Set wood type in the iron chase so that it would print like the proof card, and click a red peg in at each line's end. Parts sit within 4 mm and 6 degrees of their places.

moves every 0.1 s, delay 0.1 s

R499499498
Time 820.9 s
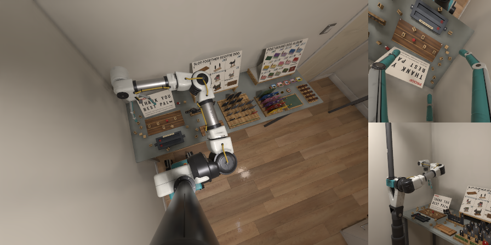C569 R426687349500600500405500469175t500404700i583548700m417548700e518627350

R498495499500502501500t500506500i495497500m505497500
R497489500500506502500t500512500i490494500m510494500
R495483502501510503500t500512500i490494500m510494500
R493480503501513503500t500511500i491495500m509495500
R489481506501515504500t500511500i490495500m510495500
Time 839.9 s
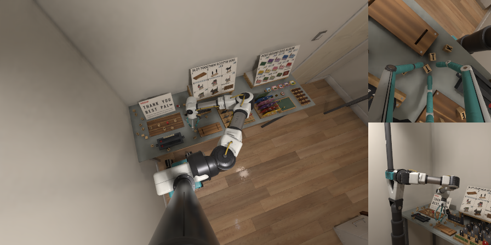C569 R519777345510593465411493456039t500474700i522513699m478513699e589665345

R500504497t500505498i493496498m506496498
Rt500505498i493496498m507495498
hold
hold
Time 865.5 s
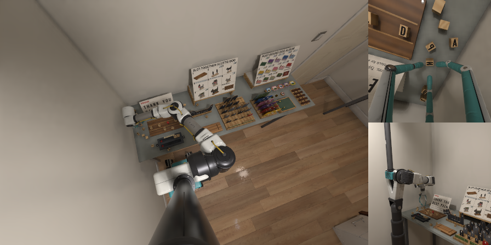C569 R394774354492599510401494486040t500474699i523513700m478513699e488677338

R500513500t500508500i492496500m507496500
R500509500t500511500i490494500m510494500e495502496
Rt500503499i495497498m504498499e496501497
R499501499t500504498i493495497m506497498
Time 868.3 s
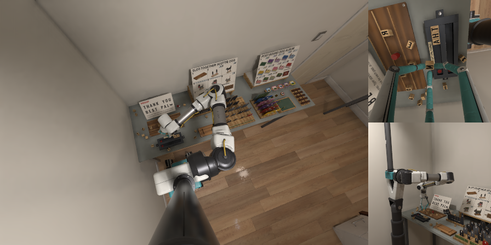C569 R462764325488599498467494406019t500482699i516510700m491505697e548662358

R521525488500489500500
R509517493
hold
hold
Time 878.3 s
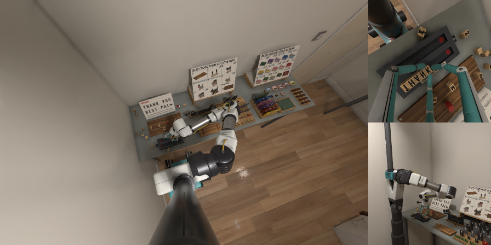C569 R467777320467594491432483571021t500481699i511506697m485510699e577688345

Rt500499500m501500500
R498498499i501501500m499501500
R499496499t500499500i502501500m498501500
R501490499t500498500i503502500m497501500
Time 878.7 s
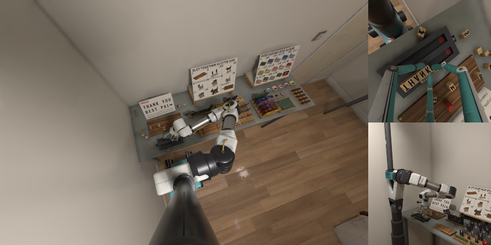C569 R467777320467594491432483571023t500479699i511507697m484511699e577688345

R502482500501499499500t500497500i503502500m497501500
R490479502503496498500t500495500i507504501m496502500
R472478503506492497500t500497500i508504502m496502500
R447483504509486495500i507504502
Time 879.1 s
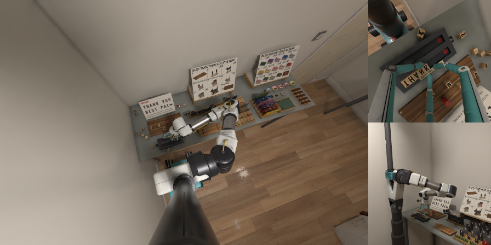C569 R465772321468594492430482569033t500475699i516510698m480512699e576686346

R429488505512481492500i504502501e406487526
R418492506513478491500e391483521
R413495506513477490500i501501500m499500500e387479512
R413497506513476489500
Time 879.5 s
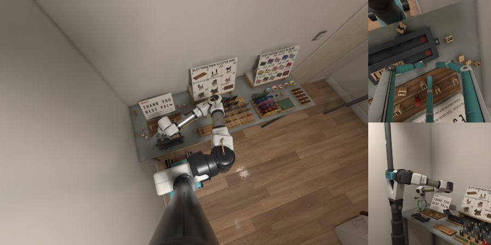C569 R445769323477597498416481551039t500474699i522513699m478513699e550682354

R413498506512476489500
R414500506512476489500
R418503506511477489500
R433509504508481491500
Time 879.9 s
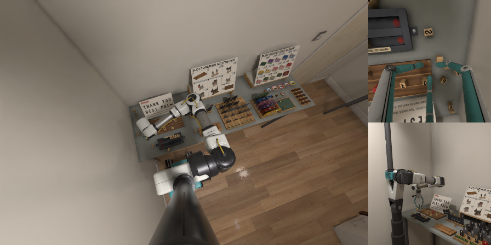C569 R419769327489599506404488525039t500474699i522513699m477513699e515676352

R450513503506486494500
R471511501504492497500e468501481
hold
hold
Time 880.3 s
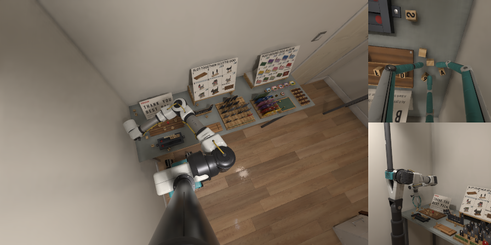C569 R405773329495599511401494510040t500474699i522513699m477513699e495676342

hold
hold
hold
hold
hold
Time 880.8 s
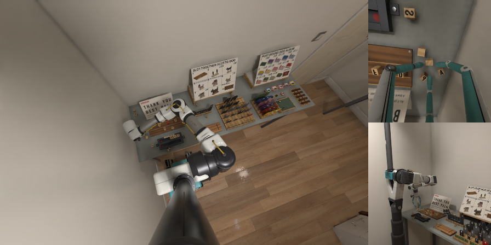C569 R403773329495599512401494509040t500474699i522513699m477513699e493675342

R501500500
hold
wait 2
R499505499500499500500
R499511499
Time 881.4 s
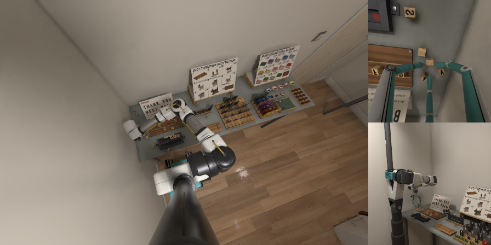C569 R403774329495599512401494509040t500474699i522513699m477513699e493675342

R499516500
R499516500500499500500t500502500i498499500m502499500
R499513501t500507500i494496500m507496500
R499509500t500511500i490494500m510494500
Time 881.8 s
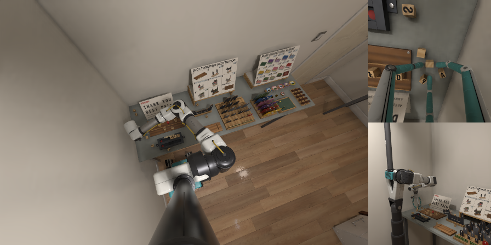C569 R403778329495599511400494508039t500474699i522513699m477513699e493678341

Rt500501500i498499500m502499500
R500502499t500504499i494496498m505497498
hold
Rt500507498i494495498m506497498
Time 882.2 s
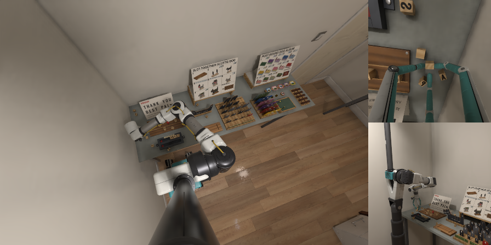C569 R403780329494599511400494507026t500480699i517511700m484509699e492679340

hold
Rt500505499i496494499m502499500
Ri496493498
hold
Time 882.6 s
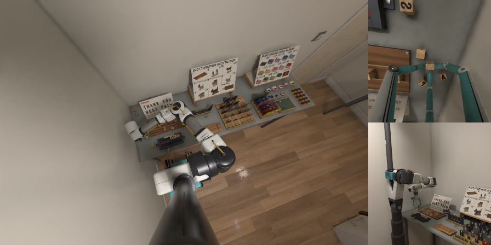C569 R403780329494599511400494507020t500482699i515511699m490506697e493680340

R500493499500499500500
R500482499500498500500
R506471498500491499500
R516466496499480498500e515474516
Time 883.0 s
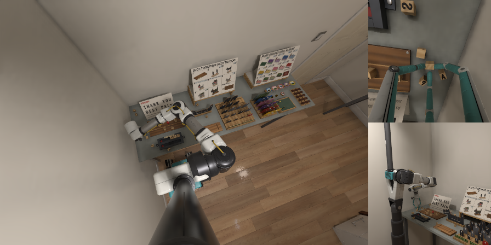C569 R403779329494599511400494506020t500482699i515511699m490506697e493679341

R533469494499468498500e530471524
R551475490498459498500e545473529
R566483488498455498500i496493499e558475531
R575490487498454499500e562478528
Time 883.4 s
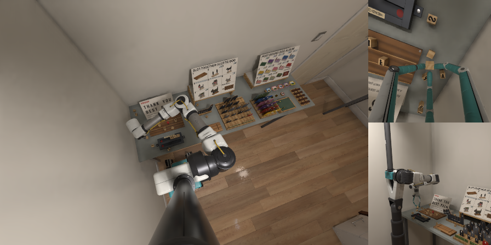C569 R409770328493599509401495484020t500482699i515511699m490506697e501670347

R579495486499454499500
R579498485499454500500
R578501484499453500500
R576504485500453500500
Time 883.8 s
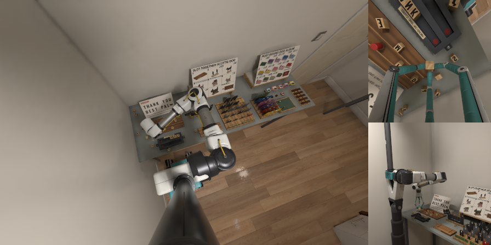C569 R432767324491599504422495437020t500482699i516510700m490506697e522664356

R566509486500456501500
R550513489500463501500
R531513492500474501500
R515509496
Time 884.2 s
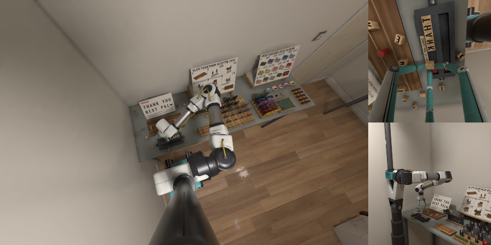C569 R457769319488599498467495406020t500482699i516510700m490506697e540660358

R505504497500494499500i496492498
R501501498499498499500
Re500497500
hold
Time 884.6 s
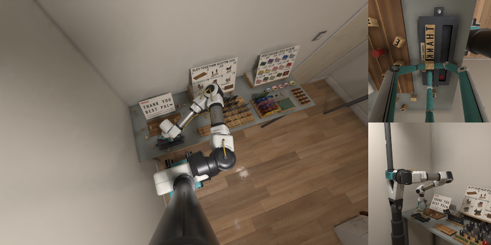C569 R461772318488599497479494402020t500481699i517509700m490506697e542661358

hold
R498499499501502500500
R497499499501504500500
R497503498
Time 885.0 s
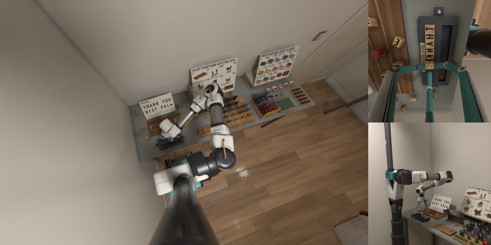C569 R461772318489599496479494402020t500481699i517509700m490506697e542660358

R498507498
R499510498500501500500
R500510499
R500509499
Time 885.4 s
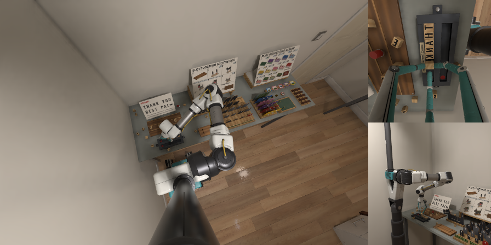C569 R460773318489599497476494403020t500481699i517509700m490506697e542662358

R500508500i494493497
R501507499
R502506500
R503505500
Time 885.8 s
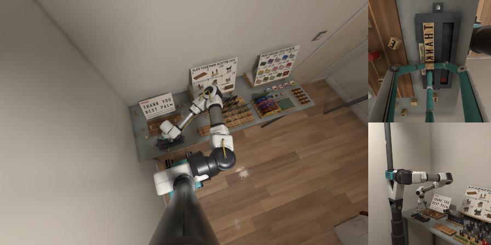C569 R461776318488599497476494403020t500481699i517509700m490506697e542664358

R503503501
hold
hold
hold
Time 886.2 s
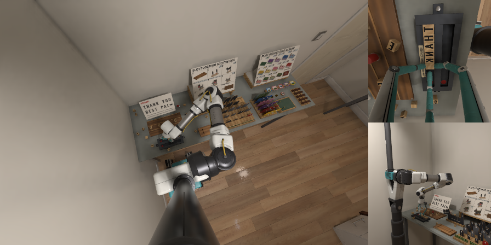C569 R462778319488599497476494403020t500482699i517510699m490506697e543665358

hold
Rt500502499i497496499
R499498499t500499500i500500501
R498498499i501500500m499501500
R498496499t500498500i502500500m498501500
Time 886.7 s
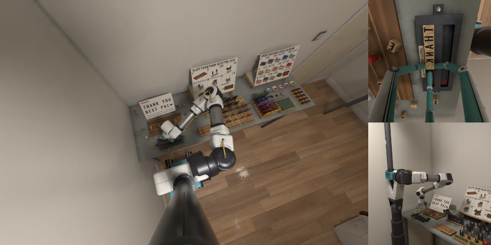C569 R462778319488599497476494403022t500481699i517511700m490506697e543665358

R500486499t500498500i502500499m497502500
R503473500t500497500i502501500m497502500
R506458502t500495500i505503500m492504501e513466502
R509451506i504502500m492504501e517458502
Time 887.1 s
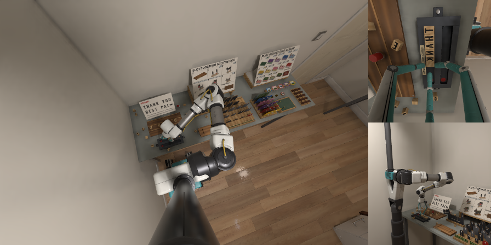C569 R462773319488599497476494403028t500478699i519511699m487508697e544663358

R515455516500501499500t500497500m493504502
R523466527500502498500m496502501
R532479541500504497500
R540489553501505496500
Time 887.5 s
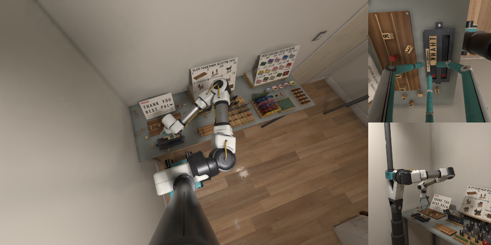C569 R468760325489599498475495403039t500474699i523513699m478513699e551650358

R545495559502506495500
R547499562502506495500
R546501561502507494500m499501500e544498488
R544505558502508494500e537506489
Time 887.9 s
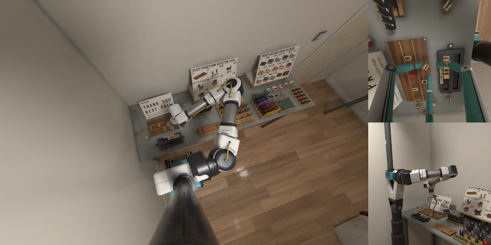C569 R482758344493600499468497405039t500474699i523513699m478513699e566644355

R536510547502507495500e529511491
R527514534502505496500e518511495
R517513519
hold
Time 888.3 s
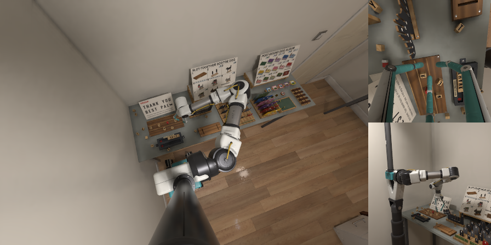C569 R493762359498600501462500408040t500474699i523513699m477513699e575647352

hold
hold
hold
hold
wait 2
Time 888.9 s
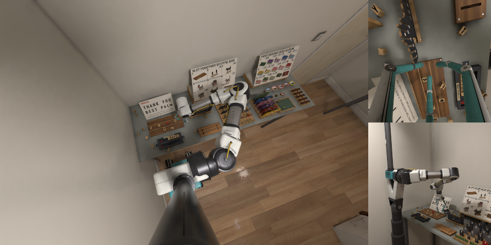C569 R495764361499600502461501408040t500474699i523513699m477513699e576649352

R498498499
hold
hold
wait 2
Rt500502501i499500501m501499501
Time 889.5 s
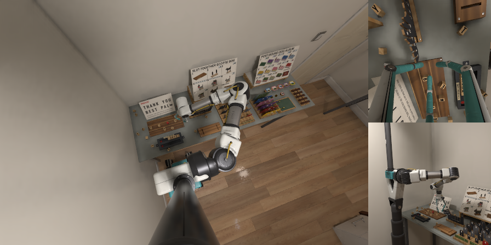C569 R494764361499600502461501408040t500474699i523513699m477514699e576649352

Rt500522502i496499505m506496503
Rt500554500i485496510m511493509
Rt500580486i478493511m517489511
Rt500579472i477493507m517489509
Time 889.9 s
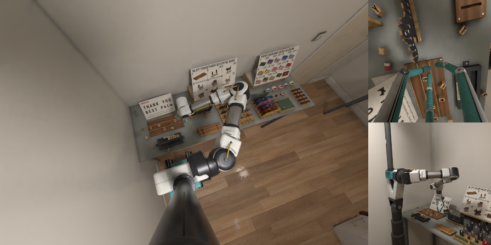C569 R494764361499600502461501408022t500512702i516512708m483510706e576649352

Rt500550475m514491504
Ri491497500
Rt500507495i497499500m508497499
Rt500503497i496497499m504500499
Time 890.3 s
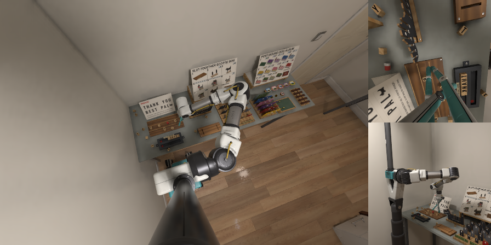C569 R494764361499600502461501408046t500577675i499509713m497498713e576649352

R499495498
R499483498
R499470499
R499458499
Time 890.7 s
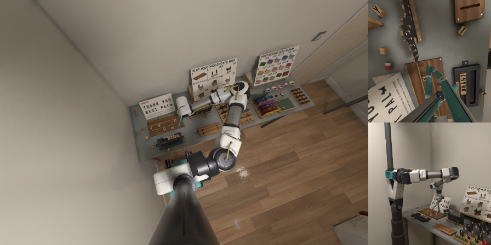C569 R495762361499600502461501408048t500579673i498508713m499497712e576648352

R499451499
R499444501501501500500e511469491
R498438502
R497435503
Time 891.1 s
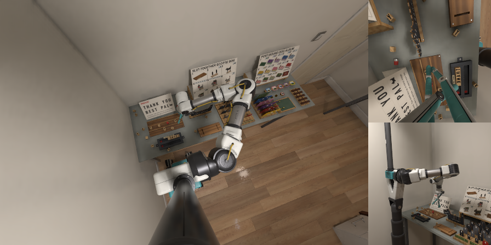C569 R494746361499600503461502408048t500579673i498508713m499497712e579641350

R497434504501500499500
R497435507501500499500
R496435510502500499500e505468489
R495435513502501500500
